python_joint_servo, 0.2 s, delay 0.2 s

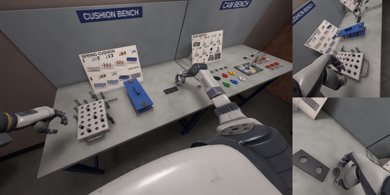R joints 23 50 -2 73 55 -64 -13, 583 -552 37, 0 0 -100, 100 0 0, 42, tips 15 18 125, 24 75 125, 6 76 125, -10 40 67, -21 39 60. L joints 56 76 -51 130 84 -63 7, 434 232 193, -1 0 -100, -70 71 0, 25, tips 15 -27 124, 24 -67 125, 6 -67 126, -10 -40 66, -21 -39 59. Torso joints 719. Base. Camera 121 -32 587, 59 -27 -76, -41 -91 0
right.servo_j([0.394, 0.881, -0.026, 1.278, 0.967, -1.122, -0.231])
right.gripper.move(0.042)
right.move_thumb(0.015, 0.018, 0.125)
right.move_index(0.024, 0.075, 0.125)
right.move_middle(0.006, 0.076, 0.125)
right.move_ring(-0.010, 0.040, 0.067)
right.move_little(-0.021, 0.039, 0.060)
left.servo_j([0.985, 1.322, -0.893, 2.267, 1.467, -1.101, 0.115])
left.gripper.move(0.025)
left.move_thumb(0.015, -0.027, 0.124)
left.move_index(0.024, -0.067, 0.125)
left.move_middle(0.006, -0.067, 0.126)
left.move_ring(-0.010, -0.040, 0.066)
left.move_little(-0.021, -0.039, 0.059)
torso.move(0.719)
base.move(0.000, 0.000, 0.000)

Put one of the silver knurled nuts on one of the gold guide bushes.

right.servo_j([0.377, 0.864, -0.030, 1.260, 0.961, -1.089, -0.244])
right.gripper.move(0.032)
right.move_thumb(0.015, 0.024, 0.125)
right.move_index(0.024, 0.070, 0.125)
right.move_middle(0.006, 0.071, 0.125)
right.move_ring(-0.010, 0.040, 0.066)
right.move_little(-0.021, 0.040, 0.059)
left.gripper.move(0.026)
